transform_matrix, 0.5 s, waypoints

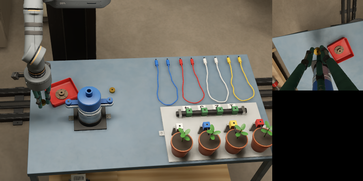R 622 -103 123, 1 0 -100, -83 -56 -1, 24. Camera 1650 99 1634, -58 10 -81, 7 99 7
matrix: 0.558 -0.830 0.011 0.622 -0.830 -0.558 0.002 -0.103 0.005 -0.010 -1.000 0.123; gripper: 0.024

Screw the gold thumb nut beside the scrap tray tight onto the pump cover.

matrix: 0.820 -0.573 0.005 0.628 -0.573 -0.820 0.003 -0.015 0.002 -0.005 -1.000 0.186; gripper: 0.017
